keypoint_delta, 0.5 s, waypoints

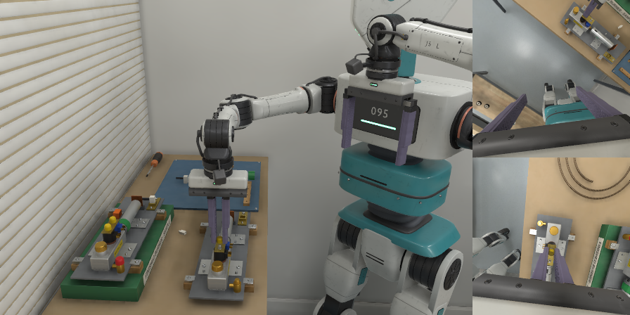R -41 550 868, 0 100 0, -100 0 7, 15. L 303 340 891, 0 100 0, -65 0 76, 128. Base. Camera 664, 0 37 93, 100 0 0

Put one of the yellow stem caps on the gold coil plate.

R500510501485499499515499497 L500500500 B500500500
